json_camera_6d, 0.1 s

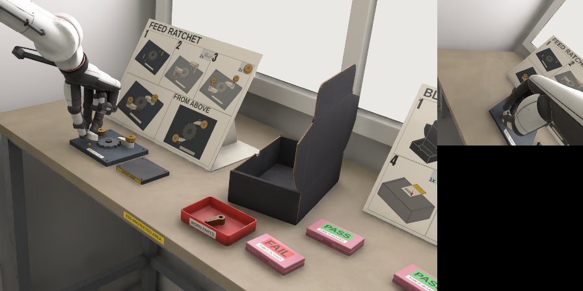R -324 -42 1448, -7 91 41, 34 -36 87, 7, tips 21 52 176, 33 81 178, 9 79 178, -15 61 79, -31 59 72. Camera 625, 7 -91 -41
{"arm": {"position": [-0.324, -0.042, 1.448], "rotation": [-0.938, -0.201, 0.281, 0.338, -0.361, 0.869], "gripper": 0.007, "thumb": [0.021, 0.052, 0.176], "index": [0.033, 0.081, 0.178], "middle": [0.009, 0.079, 0.178], "ring": [-0.015, 0.061, 0.079], "little": [-0.031, 0.059, 0.072]}}

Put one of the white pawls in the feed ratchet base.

{"arm": {"position": [-0.324, -0.040, 1.449], "rotation": [-0.939, -0.199, 0.281, 0.337, -0.362, 0.869], "gripper": 0.000, "thumb": [0.022, 0.065, 0.172], "index": [0.032, 0.073, 0.175], "middle": [0.008, 0.072, 0.175], "ring": [-0.014, 0.060, 0.079], "little": [-0.030, 0.059, 0.073]}}
